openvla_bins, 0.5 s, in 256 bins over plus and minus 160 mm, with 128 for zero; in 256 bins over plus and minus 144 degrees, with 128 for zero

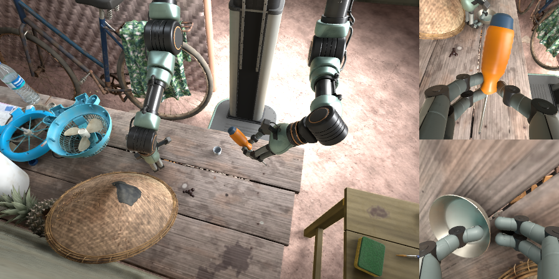R -215 69 909, -10 29 95, 54 82 -19, 13, tips 0 -16 129, 12 15 130, -12 15 130. L 121 21 726, -62 23 75, 29 -83 49, 11, tips 0 16 144, 12 -14 146, -12 -10 145. Camera 1497, -7 -53 -85

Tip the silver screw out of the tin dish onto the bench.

128 128 128 128 128 128 0 128 132 128 128 122 128 128 122 128 128 128 128 128 128 128 0 128 128 128 128 128 128 128 128 128
